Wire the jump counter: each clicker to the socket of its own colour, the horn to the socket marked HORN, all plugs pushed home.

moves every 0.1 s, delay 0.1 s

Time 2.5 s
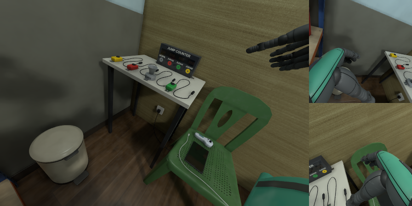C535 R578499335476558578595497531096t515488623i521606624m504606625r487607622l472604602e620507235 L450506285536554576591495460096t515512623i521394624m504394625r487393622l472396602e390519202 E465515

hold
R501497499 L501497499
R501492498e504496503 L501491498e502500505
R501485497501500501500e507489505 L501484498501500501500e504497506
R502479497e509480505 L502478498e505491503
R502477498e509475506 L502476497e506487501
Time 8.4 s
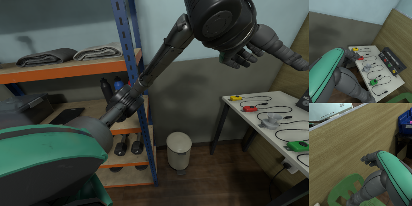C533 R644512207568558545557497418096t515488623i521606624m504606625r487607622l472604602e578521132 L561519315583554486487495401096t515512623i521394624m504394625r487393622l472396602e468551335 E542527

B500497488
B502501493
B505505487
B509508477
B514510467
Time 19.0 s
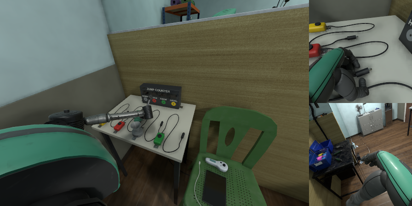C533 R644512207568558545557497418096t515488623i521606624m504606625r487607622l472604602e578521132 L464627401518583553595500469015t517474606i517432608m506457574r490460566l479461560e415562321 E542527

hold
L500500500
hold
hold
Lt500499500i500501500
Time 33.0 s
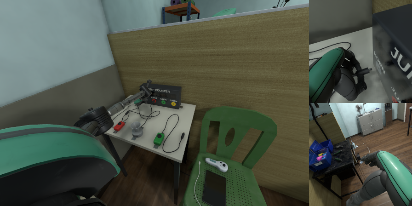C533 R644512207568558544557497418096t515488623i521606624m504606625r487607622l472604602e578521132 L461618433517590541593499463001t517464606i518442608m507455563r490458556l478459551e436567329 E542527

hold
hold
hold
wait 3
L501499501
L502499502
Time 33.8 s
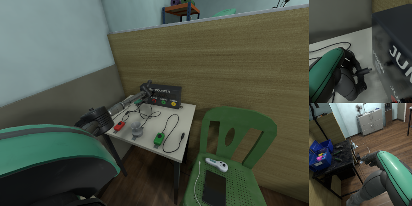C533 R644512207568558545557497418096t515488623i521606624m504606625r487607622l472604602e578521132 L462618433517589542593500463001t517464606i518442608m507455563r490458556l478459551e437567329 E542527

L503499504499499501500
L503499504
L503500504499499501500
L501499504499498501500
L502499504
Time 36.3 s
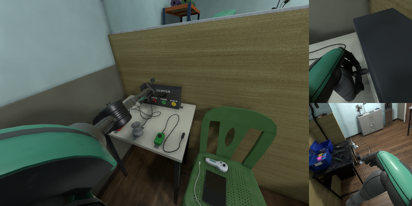C533 R644512207568558545557497418096t515488623i521606624m504606625r487607622l472604602e579521133 L465618440514590540594501466000t512463605i518442608m507455563r490458556l478459551e454564333 E542527

L506499501
hold
hold
L504499499
L502499497
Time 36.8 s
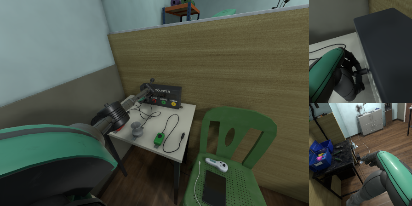C533 R644512207568558545557497418096t515488623i521606624m504606625r487607622l472604602e579521132 L465618440514590540594501466000t513463605i518442608m507455563r490458556l478459551e452565332 E542527

hold
L502499498
hold
hold
L503499499t503488493i503514492
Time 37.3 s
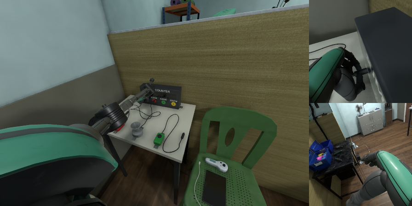C533 R644512207568558544557497418096t515488623i521606624m504606625r487607622l472604602e579521132 L465618439514590540594500465000t515463605i518442608m507455563r490458556l478459551e450565332 E542527

L503498500t499500500i500501500
Lt500501500i500499500
Lt500502500i500499500
Lt501502500i500499499
L501499499t500503500i500499499
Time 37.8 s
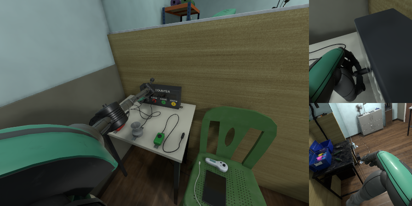C533 R644512207568558544557497418096t515488623i521606624m504606625r487607622l472604602e579521132 L465618439515590540594500465003t514465605i518439609m507455563r490458556l478459551e450565332 E542527

L500492498t501507500i499493498m500501504r500500503l500500502
L499486495t502506500m500502507r500501504l500501503
L500487486t502504501m500502507r500503505l501502506e474498498
L504491474500501499500t502502501i500499500m499500506r500501505l500502505e466501495
L513495462i500501501m499499504r500500504l500500503e465503491
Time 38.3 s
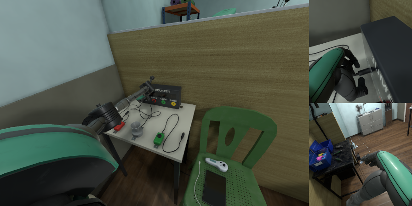C533 R644512207568559544557497418096t515488623i521606624m504606625r487607622l472604602e578520132 L466613435515590541594501465013t516472606i517432607m507458570r490460561l479460556e444564331 E542527

L521495454500502499500i500501500m500499503r500499503l500500502
L526498451i500501500r500500502
L529498451499502500500m500500501r500500502
L531500452499502500500l500500501
L531501453500502500500
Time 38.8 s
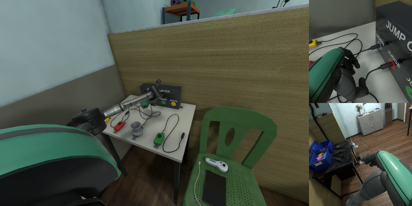C533 R644512207568558544557497418096t515488623i521606624m504606625r487607622l472604602e578521132 L479611411517590541592500462014t517473606i517433608m506457574r490460565l479461559e430566327 E542527

L531501453500502499500e500505498
L532502454500502499500e505506499
L532503454500502500500e510510499
L533504454500502500500e514513499
L533504455
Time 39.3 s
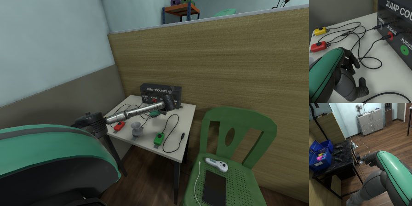C533 R644512207568558544557497418096t515488623i521606624m504606625r487607622l472604602e579521132 L496612386518589541591500459014t517473606i517433608m506457574r490460566l478461559e431570325 E542527

L533504456500502499500
L532506458e521506503
L531507460500502500500e523484514
L530509460500502500500e527471519
L529512459e533473516
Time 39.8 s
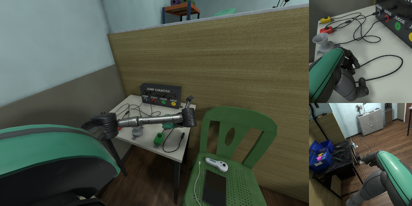C533 R644512207568558544557497418096t515488623i521606624m504606625r487607622l472604602e579521132 L514614364521589542590500456014t517473606i517433608m506457574r490460566l478461559e442573327 E542527

L524516466500501500500e530487508
L518518476e522501501
L510514487499501500500
hold
hold
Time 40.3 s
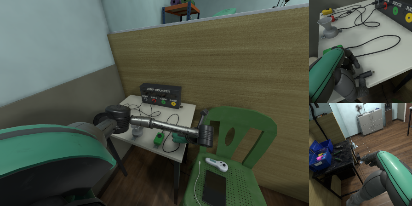C533 R644512207568559544557497418096t515488623i521606624m504606625r487607622l472604602e578521132 L524622350521588542589500454014t517473606i517433608m506457574r490460566l478461559e455567331 E542527

hold
L502506502
L504511504500501499500
L503511504t501496499i501504499r500500499
L501507502t500498500i500502500r500501500
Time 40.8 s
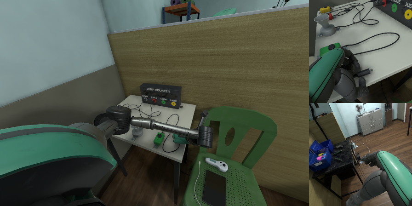C533 R644512207568558545557497418096t515488623i521606624m504606625r487607622l472604602e578521132 L525625351522588541588499453013t517473606i517433608m506457574r490460566l478461559e455568331 E542527

L500504500t501495498i501505498m500500499r500500499l501500499
L499501500t500501501i500499501m500500501r500500501l501500500
Lt500501501i500499501m500500501
Lt500500501i500501501
Lt500496500i500505500
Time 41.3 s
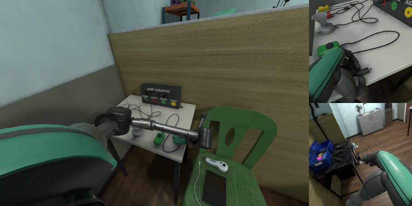C533 R644512207568558545557497418096t515488623i521606624m504606625r487607622l472604602e578521132 L525627352523588541588499453010t517471607i518435608m506457574r490460566l479461559e456569330 E542527

L500500500t500495500
Lt500496500i500505500
Li501505500
Li500501500
Lt501494496i502508495m500500498r500500498l500500499
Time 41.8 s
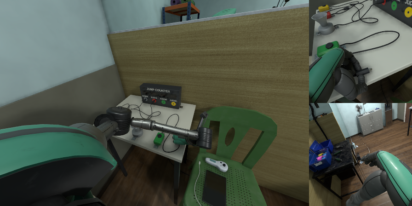C533 R644512207568558545557497418096t515488623i521606624m504606625r487607622l472604602e578521132 L525627352523588541588499453003t517466607i518441608m506457574r490460566l479461559e456569330 E542527

Lt502484490i503516489m500500497r500500497l500500497
Lt503478485i505522484m500500497
Li504521485m500500497r500500497l500500497
Lt503477485i504523484m500500497r500500497
Lt503479487i505521486m500500497l501499498
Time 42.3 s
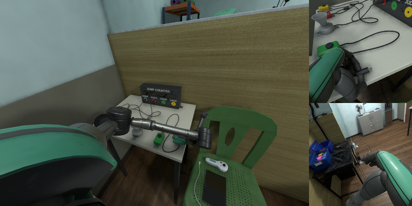C533 R644512207568558544557497418096t515488623i521606624m504606625r487607622l472604602e578521132 L525627352523588541588499453000t518464605i519442607m506457570r490460562l479460556e456569330 E542527

L500500500t502483490i504518489m500500497r500500497l501499498
Lt501487492i503515491m500500497l500499498
Lt501491494i503512493m500500497r500500497l500500498
Lm500500497l500500498
Lm500500497r499499498
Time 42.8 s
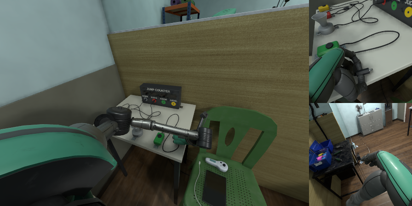C533 R644512207568558545557497418096t515488623i521606624m504606625r487607622l472604602e578521132 L525627352523588541588499453001t518466606i524443608m506457565r491460558l479459553e456569330 E542527

hold
Lt504489494i494509494m500499499l500499499
Lm500498499r500499499
hold
hold
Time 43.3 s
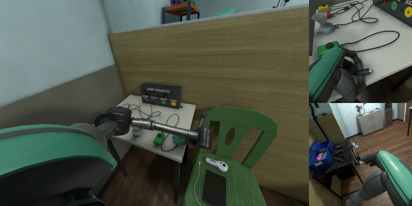C533 R644512207568558545557497418096t515488623i521606624m504606625r487607622l472604602e578521132 L525627352523588541588499453001t517465606i522443607m506455563r490459557l478458551e456569330 E542527

L496492504t503489494r500498499
L491483510
L482480522500499500500
L475483532499498501500e474483505
L471488537499498501500e473482503
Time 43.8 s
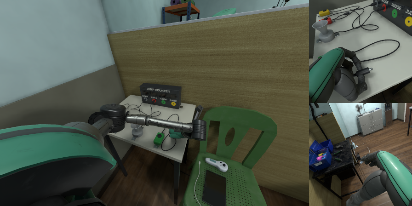C533 R644512207568558545557497418096t515488623i521606624m504606625r487607622l472604602e578521132 L519620358522588541589500454002t518465606i521443607m506455562r490457556l478458551e451566332 E542527

L472492539499498500500e475485501
L473495540499498500500
L475497541499498501500
L477497542499498501500
L479498543499498501500t503487493i500512493
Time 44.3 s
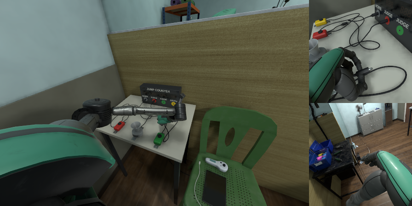C533 R644512207568558545557497418096t515488623i521606624m504606625r487607622l472604602e578521132 L504617380519590540590499457002t518465606i521443607m506455562r490457556l478458551e438559332 E542527

L481499545499497501500t503485492i500514492
L485501546499497500500t503483490i501516489e505495503
L491501547499498500500t503480488i502518487
L497501546t504478487i503520486
L503501539500498500500t504477485i505522484
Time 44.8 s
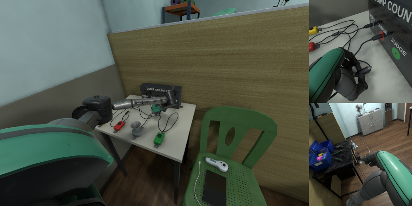C533 R644512207568558545557497418096t515488623i521606624m504606625r487607622l472604602e579521132 L496617404517591538592499461001t520465605i519443608m506455562r490457556l478458551e439556333 E542527

L507501529t503477485
L506500515500499501500
hold
hold
hold
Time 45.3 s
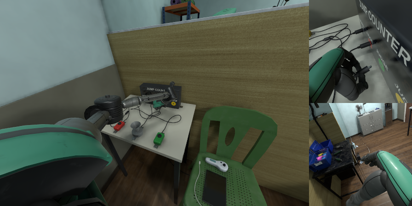C533 R644512207568558544557497418096t515488623i521606624m504606625r487607622l472604602e578521132 L497618414515592537593500463001t520464606i518443608m506455562r490457556l478458551e449558334 E542527

hold
hold
hold
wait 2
L500500501499501500500
L501499503498502500500
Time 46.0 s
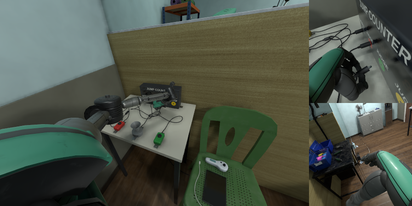C533 R644512207568558545557497418096t515488623i521606624m504606625r487607622l472604602e578521132 L497618414515591538593500463001t520464606i518443608m506455562r490457556l478458551e449558334 E542527

L502499504497502501500
L502499504496502501500
L503499504496503501500
L503498505496503501500
L502499505496502502500t501478486i505522483
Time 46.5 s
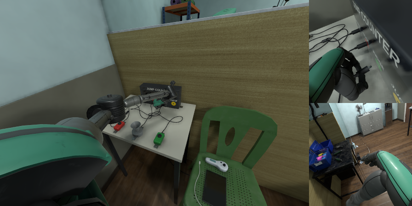C533 R644512207568558545557497418096t515488623i521606624m504606625r487607622l472604602e578521132 L498618416515594531591499459001t520464606i518443608m506455562r490457556l478458551e452557334 E542527

L502499504497502501500
L502499504497503501500
L501498505496503501500
L502499504497502501500
L502500503
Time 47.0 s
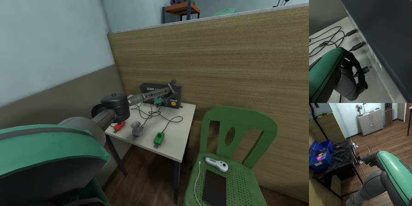C533 R644512207568558544557497418096t515488623i521606624m504606625r487607622l472604602e578521132 L499617418514596524589498455001t520464606i519443608m506455562r490457556l478458551e456557335 E542527

L501500503
L501500503
L501499502
L502499503
L504499504
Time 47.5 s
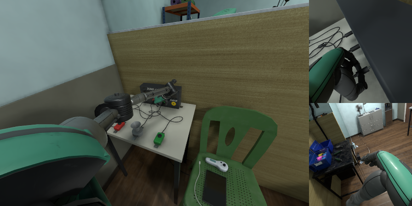C533 R644512207568558545557497418096t515488623i521606624m504606625r487607622l472604602e579521132 L500617420514596523589498455001t519464606i519443608m506455562r490457556l478458551e459557335 E542527

L505499505
L507499505
L508499506
L509499506
L510500507
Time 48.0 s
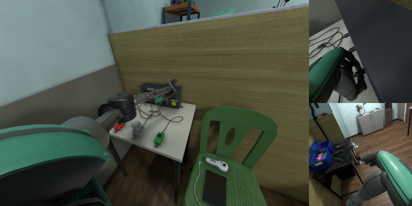C533 R644512207568558545557497418096t515488623i521606624m504606625r487607622l472604602e579521133 L501617421514596523589498455001t518464605i518442608m506455562r490457556l478458551e463557335 E542527

L511500508t504478485
L511500507
L512499507
L513499507
hold
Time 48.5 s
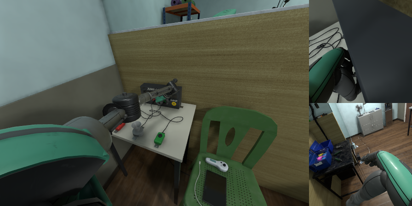C533 R644511207568558545557497418096t515488623i521606624m504606625r487607622l472604602e579521133 L502617423513596523590498456000t515463605i518442608m506455562r490457556l478458551e468557334 E542527

L510500504
L508500502
L506500501
L506500500
hold
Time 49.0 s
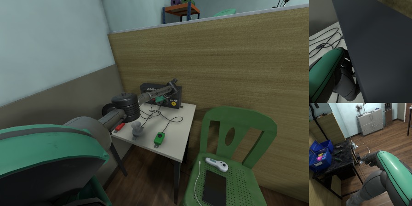C533 R644511207568558545557497418096t515488623i521606624m504606625r487607622l472604602e579521132 L502617423514596523590498456000t515463605i518441608m506455562r490457556l478458551e466557334 E542527

hold
hold
L504500498
L502500496
L501500496
